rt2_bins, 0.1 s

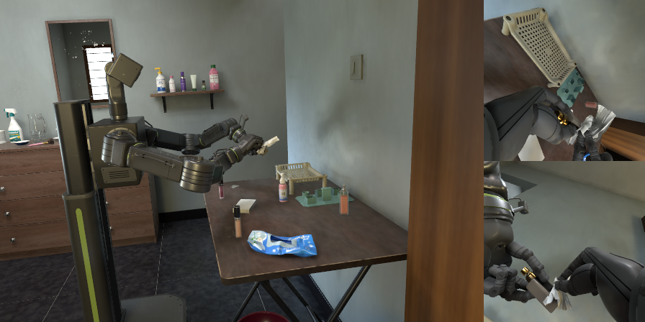R 589 -25 988, 85 42 -32, 34 2 94, 0, tips 13 33 105, 14 45 106, 5 36 58, -8 35 51, -18 34 46. L 593 12 967, 25 -97 -8, -61 -22 76, 14, tips 14 -24 104, 20 -51 106, 6 -51 105, -9 -36 47, -18 -35 43. Base. Camera 297 -1436 1252, 14 97 -22, 99 -16 -6

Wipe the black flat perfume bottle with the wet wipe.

0 124 128 125 128 128 128 255 128 128 128 128 128 128 128 128 128 128 128 128 128 128 128 128 128 128 128 128 128 255 128 128 128 128 128 128 128 128 128 128 128 128 128 128 128 128 128 128
